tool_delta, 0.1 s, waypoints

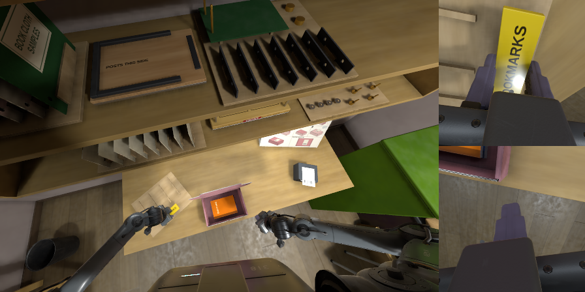R 205 857 -76, -19 98 6, 82 12 56, 0. L -301 950 -62, 0 100 0, 68 0 -73, 38. Base. Head -5 69. Camera 1007, 0 93 36, 100 0 0

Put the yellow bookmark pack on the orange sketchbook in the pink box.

R500499499500500500501 L515528470500500500462 B500500500 E502498
